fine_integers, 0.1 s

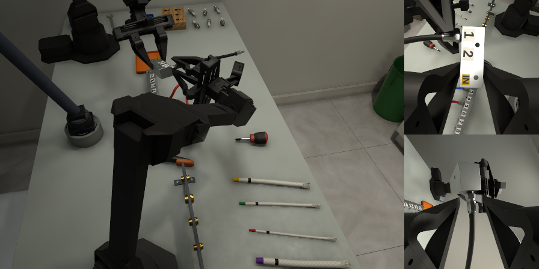R 277 -73 242, -53 83 18, 10 -15 98, 35. L 236 -38 233, 11 -69 -71, -98 -18 1, 30. Camera 151 -651 672, 20 62 -76, 95 -32 0
27725,-7288,24234,5003,-17046,-20408,3513,23559,-3760,23290,19379,-16104,7830,2955

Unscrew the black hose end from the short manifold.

27675,-7304,24289,4743,-19806,-17541,3507,23559,-3754,23272,19393,-16086,7819,2552
